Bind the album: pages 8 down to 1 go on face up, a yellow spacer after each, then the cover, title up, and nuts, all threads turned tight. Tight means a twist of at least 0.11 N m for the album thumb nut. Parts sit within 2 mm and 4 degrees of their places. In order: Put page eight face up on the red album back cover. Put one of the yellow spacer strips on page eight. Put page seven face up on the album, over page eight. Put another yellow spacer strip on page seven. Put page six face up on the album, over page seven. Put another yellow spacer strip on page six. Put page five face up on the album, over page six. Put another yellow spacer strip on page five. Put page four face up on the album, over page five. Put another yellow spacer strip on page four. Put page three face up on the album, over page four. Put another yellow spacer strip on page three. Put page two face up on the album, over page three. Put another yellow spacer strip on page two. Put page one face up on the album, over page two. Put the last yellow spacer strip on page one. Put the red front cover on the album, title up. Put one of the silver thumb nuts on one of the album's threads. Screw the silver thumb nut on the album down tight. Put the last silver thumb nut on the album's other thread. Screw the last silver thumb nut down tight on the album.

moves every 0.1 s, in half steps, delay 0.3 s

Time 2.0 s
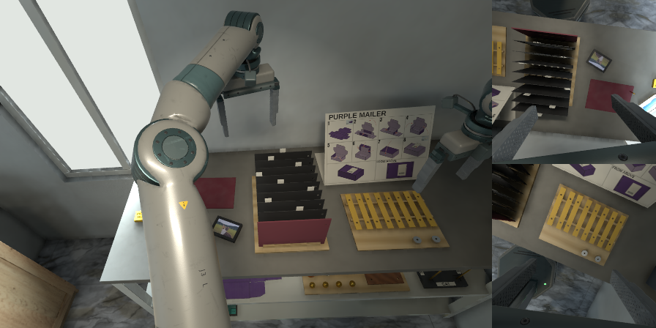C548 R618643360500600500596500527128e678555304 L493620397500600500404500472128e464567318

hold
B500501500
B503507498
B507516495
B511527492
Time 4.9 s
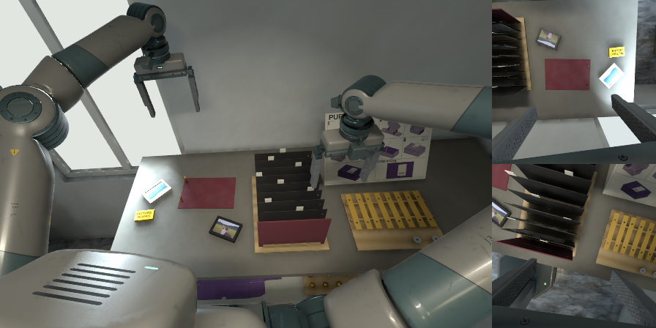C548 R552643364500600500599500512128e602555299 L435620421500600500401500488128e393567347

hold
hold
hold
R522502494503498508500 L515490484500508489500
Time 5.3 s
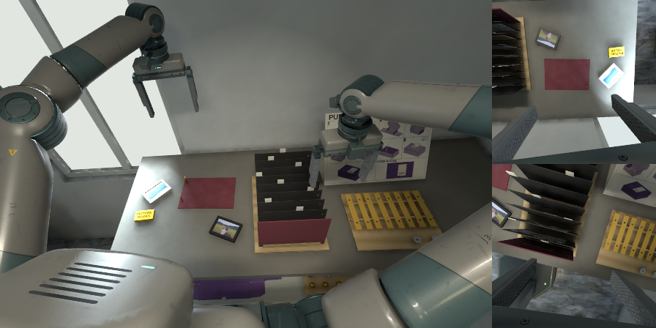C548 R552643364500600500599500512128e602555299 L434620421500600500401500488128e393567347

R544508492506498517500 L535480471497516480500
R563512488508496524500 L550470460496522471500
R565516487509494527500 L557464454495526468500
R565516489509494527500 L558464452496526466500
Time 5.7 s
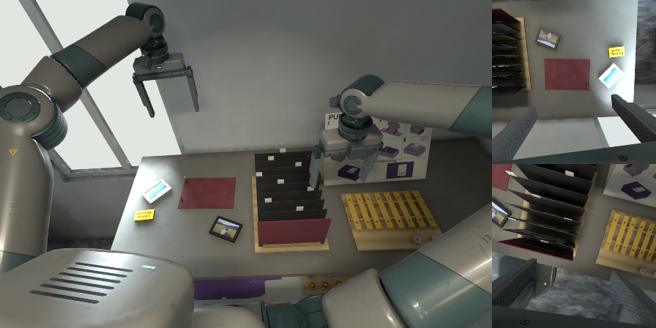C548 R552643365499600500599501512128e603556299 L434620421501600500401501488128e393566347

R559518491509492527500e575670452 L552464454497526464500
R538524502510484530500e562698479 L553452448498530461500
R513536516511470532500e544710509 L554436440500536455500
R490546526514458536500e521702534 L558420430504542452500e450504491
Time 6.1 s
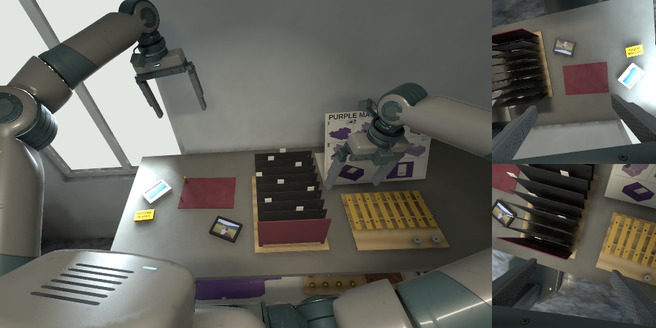C548 R564646363483598505597516515128e620582285 L444614414518598496402518503128e385566346

R477542525512458530500e506592524 L546424437505540455500e454504491
R468530522508464523500e496474511 L529434447506534464500e462504492
R463516518508470514500e488396508 L517446457507526472500
R459508516508474507500 L509452461507522477500
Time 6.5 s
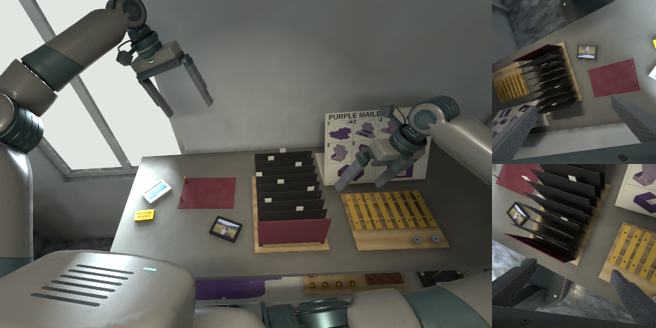C548 R567650365467594507591530529128e626607286 L452607406537593492409538518128e379567345

R456510519506474507500 L508456464507520477500
R457510522506476507500 L511458468507520477500
R456510524506474507500 L511458468509522478500
R439502530509466506500 L507446460515530472500
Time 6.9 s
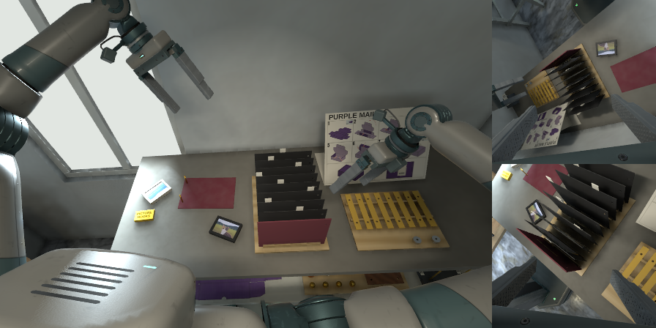C548 R561655369456590504580537547128e625602288 L456597399550585487421551534128e373567343

R417494536512456503500 L503432449525540463500
R394482544516446498500 L495422442535550456500
R374474552518438492500 L486424443545558451500e446542496
R362462555518432486500 L483436450556562451500e448548497
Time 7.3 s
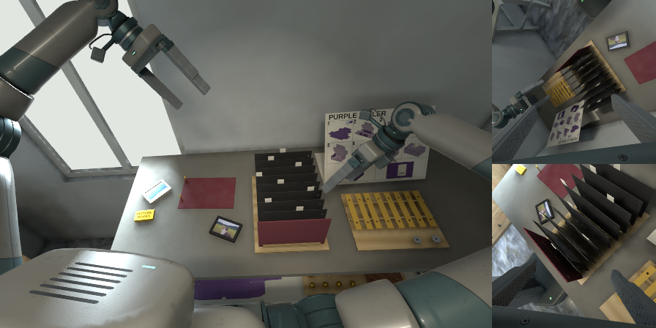C548 R555657373453588499571538559128e621590295 L458591394559579485433559546128e368569342

R360450555519430479500 L483456461566562453500e452558502
R364438552520430471500 L484478474571562455500e458568507
R371428550523432464500e351420611 L486500486576560459500
R379422551525434454500e351444607 L490518498581558463500
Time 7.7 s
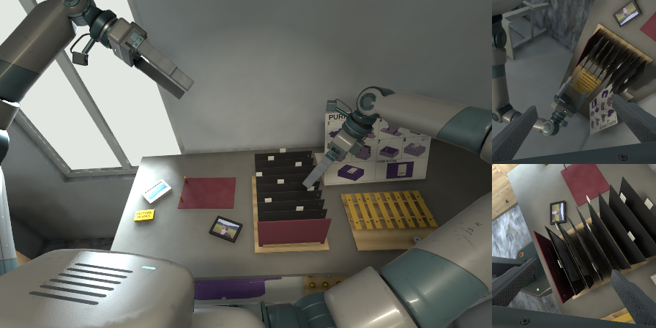C548 R538653381457590492550531581128e608574313 L457579386572567481466558574128e359574341

R390420556525438441500e341462605 L494536509584556466500
R407436560524446439486e344482602 L499548514582552472500
R435474556519464447500e378522598 L502550518571544478500
R460516547512480459500e423572597 L504548517560536483500
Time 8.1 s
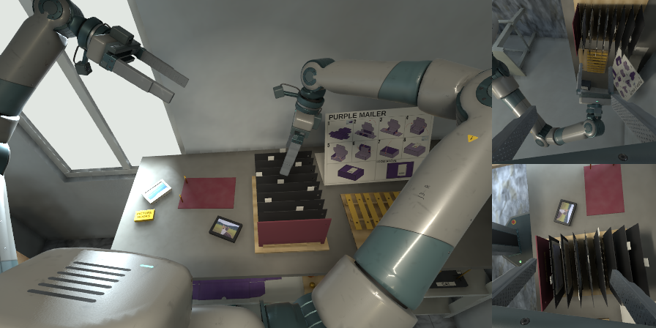C548 R517643390479597490519514597128e585560332 L455578383580556480505527596128e352585343

R482544540506490468500e457622599 L507546516553530486500
R497574535503496475460e474646593 L512554518556532488500
R507590526500500483460e483628571 L514570525567540488500
R509574514500502489479 L510568523563538488500
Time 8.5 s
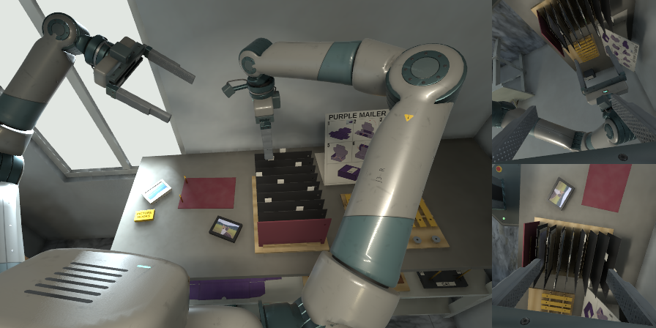C548 R504638400513599499497502600114e564565351 L455586387583552482532481593128e352598346

R507544505 L507550516544526492500
hold
hold
hold
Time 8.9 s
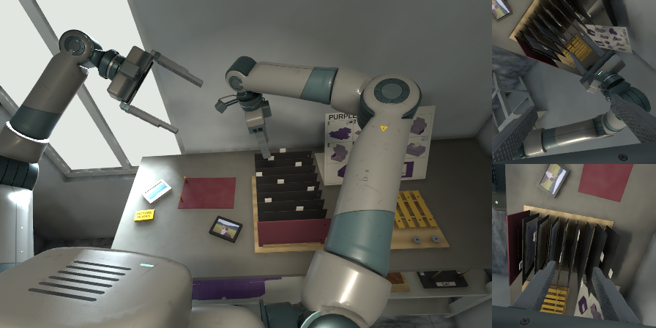C548 R505649404522598499496502600063e562580359 L457595390583552482545453576128e353605348

hold
hold
hold
R500498500502502501500
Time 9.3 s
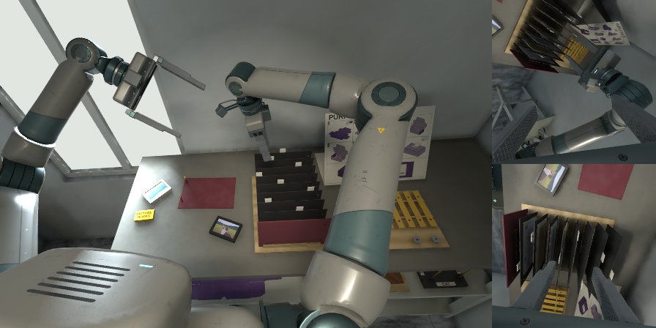C548 R505651404523597499496502600063e562581359 L457598391584552483548445568128e353609348

R498498506505506504500
R499500513509510506500
R499502523514514508500
R500504532518518509500
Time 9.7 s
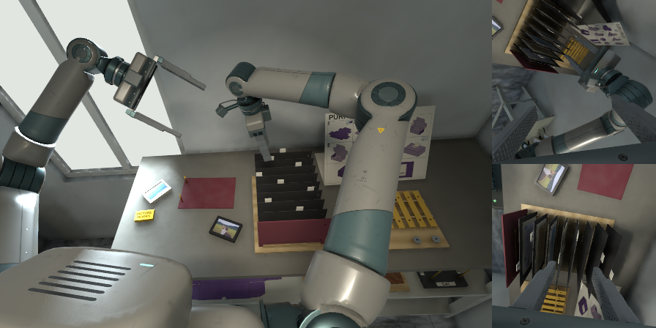C548 R505651405523597499497502600063e562581359 L457599391584552483548445569128e353609348

R501502541523522513500e514498492
R502500550526526517500e519498490
R501498558531530519500e522496487
R502496565534534524500e525496486
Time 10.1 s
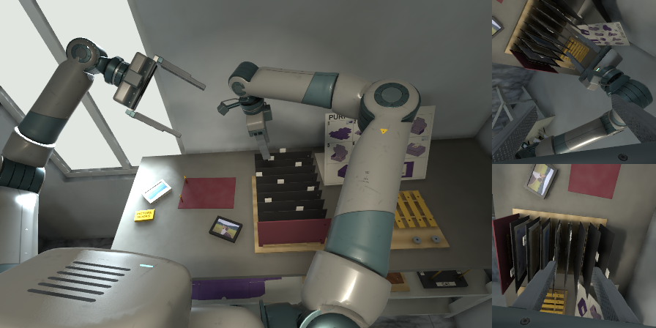C548 R505652409519598505505494600063e565581358 L457599391584552483548445569128e353609348

R503492574538536528500e530498484
R503486581539538532500e533498481
R503480585542540536500e536500480
R504470588542540540500e539500477
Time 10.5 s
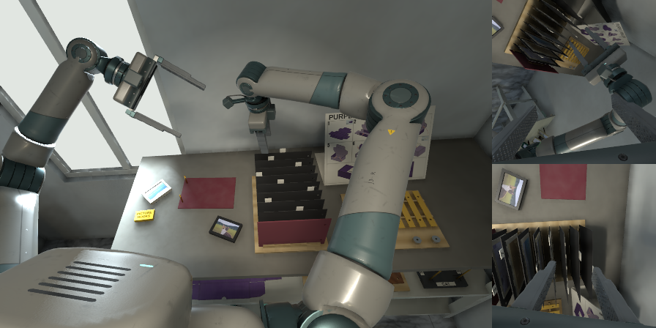C548 R506652418510598518522480595063e569580356 L457598391584552483548445569128e353609348

R504464588543540545500e542502476
R505454586542538551500e545504473
R504446583542536557500e547502469
R504436577542534562500e550504466 L499498497
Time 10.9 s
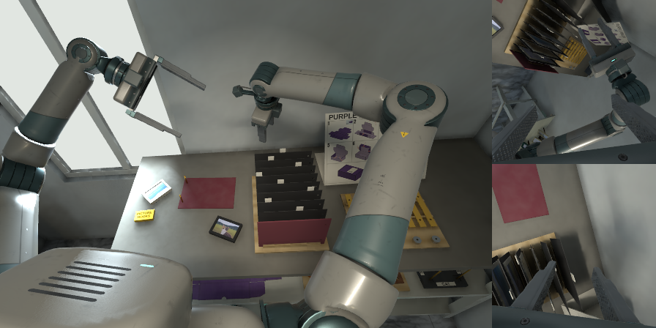C548 R506650430500593536544468584063e573580353 L457598391584552483548445569128e353609348

R503428568539530565500e551504464
R501422556535524570500e549504463
R500416545532518573500e550508461
R497414529528512576500e550512461
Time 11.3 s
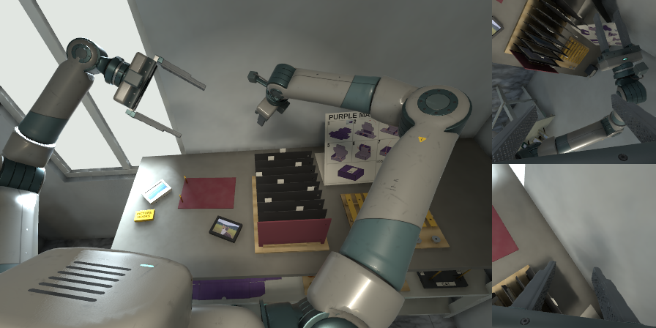C548 R507643444485580558569467564063e581580348 L457599391584552483548445569128e353609348

R494410510523506578500e550514460
R492410493519498578500e551514458
R492410476514490579500e549516457
R491414458509482575500e547516456
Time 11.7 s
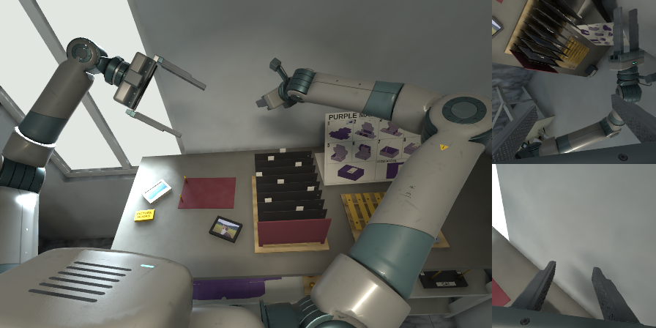C548 R508631453466558574585486550063e589580341 L457599391584552483548445569128e353609348

R490412442507474569500
R494410429506468561500e541512456
R498412418507462552500e537508456
R504414407510456540500e535504456
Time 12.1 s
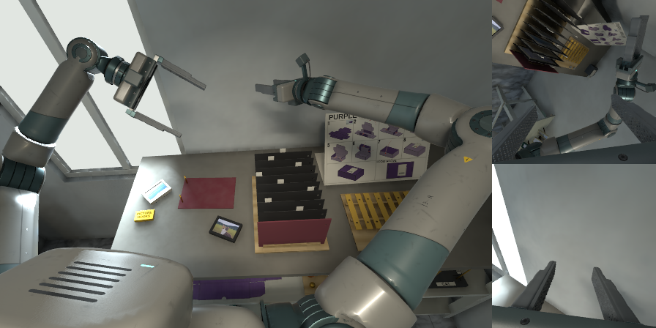C548 R507617451445532577584517552063e598582333 L457598391584552483548445569128e353608348

R509422396510452530500e529502458
R514434389511450521500
R516450382508450514500
R522466378506450507500e524502462
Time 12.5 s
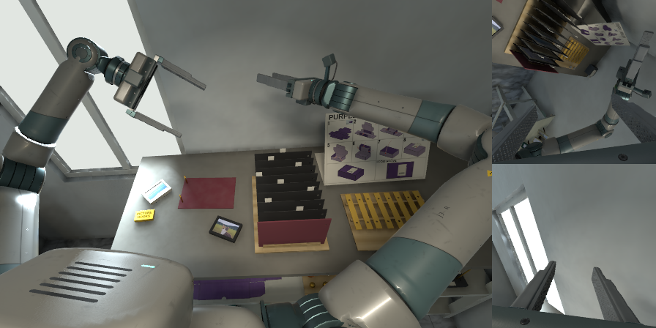C548 R507602438423507564561539569063e606584323 L457598391584552483548445569128e353608348

R528480374504450501500e523506464
R535494374504450495500e521508468
R540508376502452490500e518506471
R545518380501454486500e515504474
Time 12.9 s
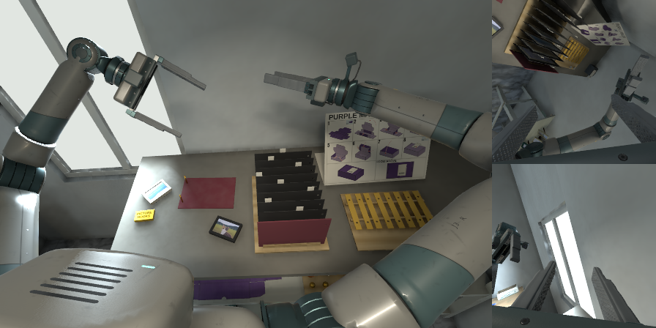C548 R509595422410498544540539583063e609584317 L457598391584552483548445569128e354609348

R551526387499456480500e514506475
R553532392500460478500e511502478
R557536400496462477500e510502480
R558538407496466477500
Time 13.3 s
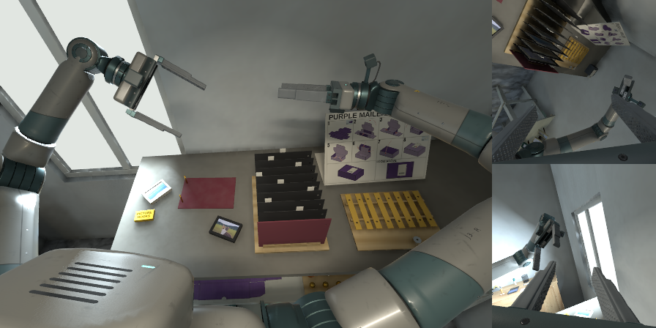C548 R516596401402502517517537591063e614586309 L457598391584552483548445569128e353609348

R557538415494470478500
R556538423494472478500
R552536432493476480500
R549532440493478480500
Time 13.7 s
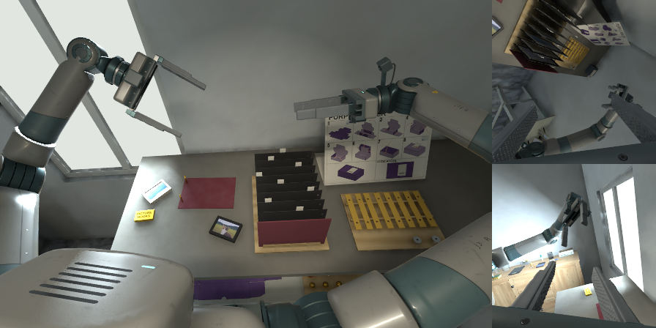C548 R524601387401512500504538592063e616587306 L457598391584552483548445569128e353609348

R544528449492482482500
R539524455493486484500
R530518462494488487500
R522514470497492490500
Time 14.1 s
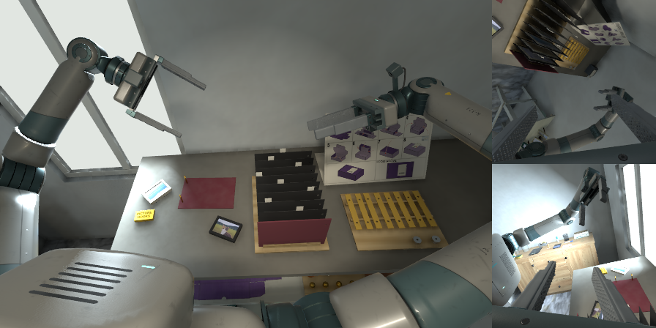C548 R533607376404523486496542591063e618588303 L457598391584552483548445569128e353609348

R514508480498494493500
R507504488
hold
hold
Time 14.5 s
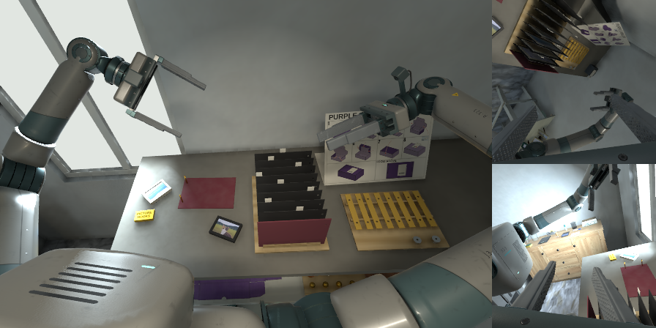C548 R538611370407529478493545589063e618588301 L457598391584552483548445569128e353609348

hold
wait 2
R496496494
hold
hold
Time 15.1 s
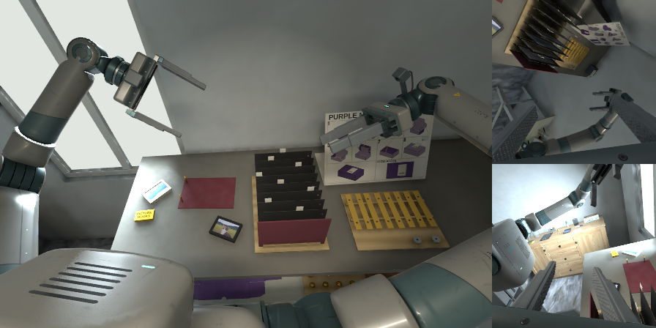C548 R539612369408531477493546589063e618588301 L457598391584552483548445569128e353609348

R498496495
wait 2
R487508501508506507476
R473518509515514517493
R459530518528528528500
R452536528539540537500
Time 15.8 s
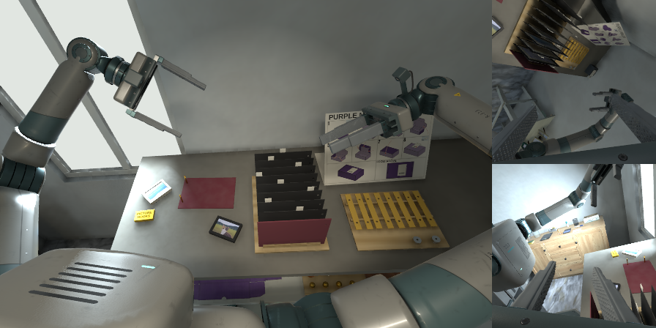C548 R539611369408531477493546589058e619589300 L457598391584552483548445569128e353609348

R453532537547550540500
R459524544552558542500
R468514554554564538500e514674430
R474508561553568534494
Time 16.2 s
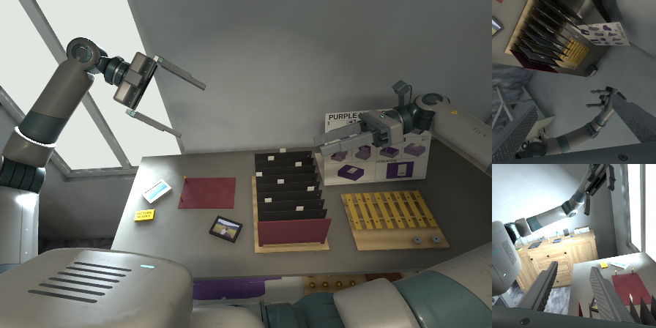C548 R534615372403521491499534594056e623600295 L457598391584552483548445569128e353609348

R474508571553572525500
R473514580547574516491
R464524580539568505500
R456534579528560494500
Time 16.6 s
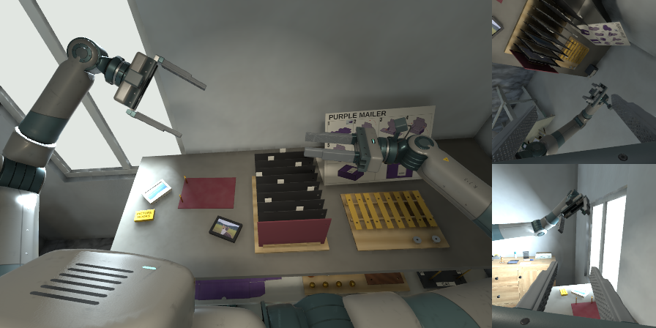C548 R529619380403498525524509597054e626627284 L457598391584552483548445569128e353609348

R449542575518552486494
R452542563512542481500
R458540548506530479500
R465536535501520477500
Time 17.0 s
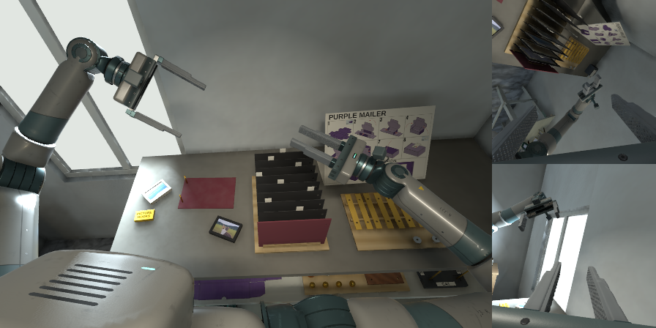C548 R524622392418484556557491581045e623643283 L457598391584552483548445569128e354609348

R467534528497516475500
R471534525497514475500e497450552
R473534524497514475500e494464549
R473536524495512474496e489476549
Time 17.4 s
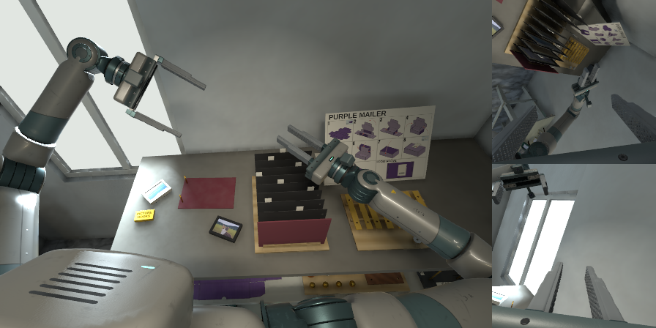C548 R517629402429489569570480569039e621644292 L457599391584552483548445569128e354609348

R474538522492510471500e489474549
R474540518492506467500
R474542516491506464500
R474542516489504463500e481486553
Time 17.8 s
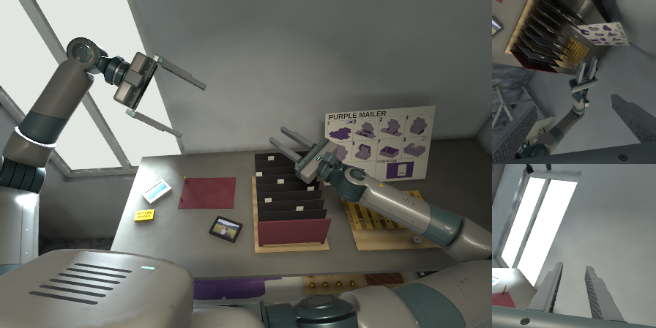C548 R513635407434499575572472563039e621638299 L457598391584552483548445569128e354609348

R474546516486504458495e474496561
R474556516480502447500e464498574
R473564513474498434496e453490593
R476564506465492424500
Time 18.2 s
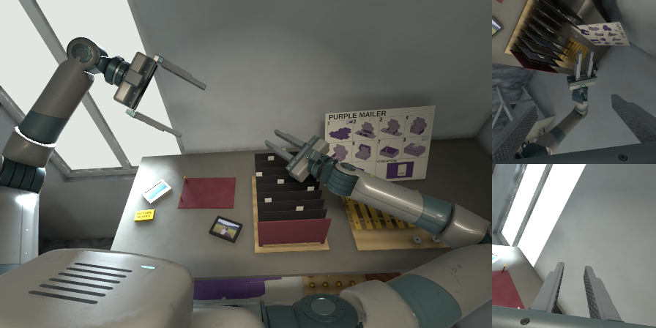C548 R509641410438514577569463562035e619634307 L457598391584552483548445569128e354609348

R480558496461488420497
R485548488457484419500
R490538481452482419500
R494528478449482422500
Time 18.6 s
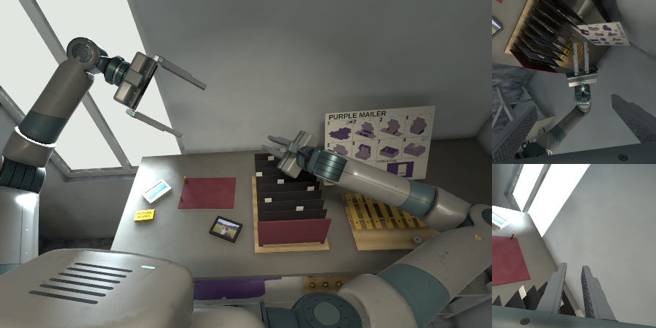C548 R505652414449546572553451569023e611631324 L457598391584552483548445569128e354609348

R499518474446482425500
R502514473443482426500
R505510472442484430500
R507508471439486431500e355432600
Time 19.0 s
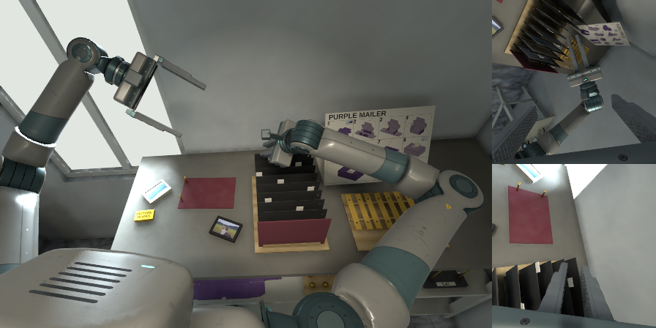C548 R504658412466576555528452583023e601625338 L457598391584552483548445569128e354609348

R511512472439490435500e363420581
R518526475445492442500e378426564
R523542481456496453500e406438542
R525556486471498469500e444464523
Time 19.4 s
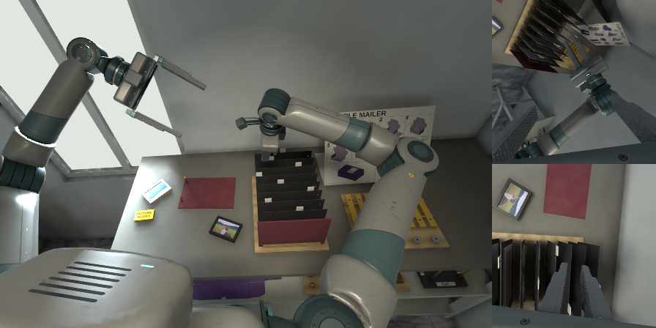C548 R504660408496597525505475597023e581615356 L457598391584552483548445569128e354608348

R523560490e474492511
R516544493
hold
hold
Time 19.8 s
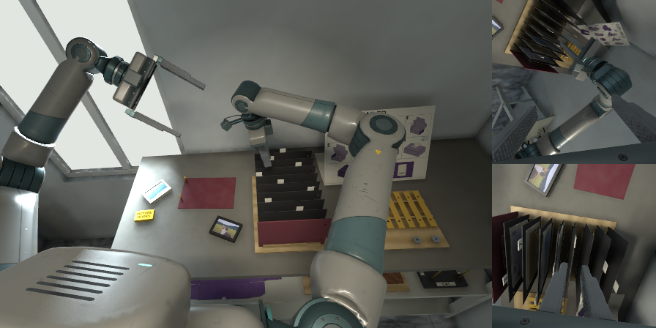C548 R507667405524597497498503600023e565604364 L457599391584552483548445569128e353609348

hold
hold
hold
R501498498
